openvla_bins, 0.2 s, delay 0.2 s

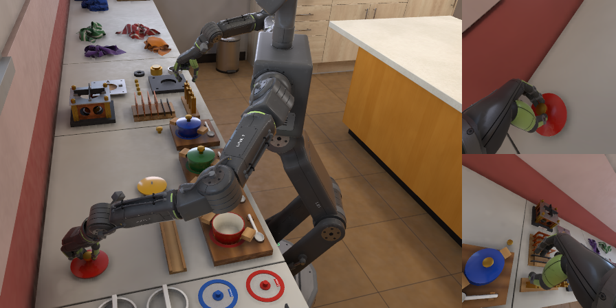R -184 -313 1708, -3 83 56, -99 -8 6, 42, tips 15 18 124, 23 75 125, 6 76 125, -10 40 66, -22 39 60. L -400 280 1142, 1 77 64, 96 17 -23, 20, tips 15 -28 124, 23 -63 125, 6 -63 125, -10 -42 56, -22 -42 51. Base. Camera 936, 4 -83 -56

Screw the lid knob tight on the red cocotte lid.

128 128 129 128 128 128 112 128 128 128 128 128 128 128 128 128 128 128 128 128 128 128 127 129 127 121 164 163 12 128 128 128 128 128 128 128 128 128 128 128 128 128 128 128 128 128 128
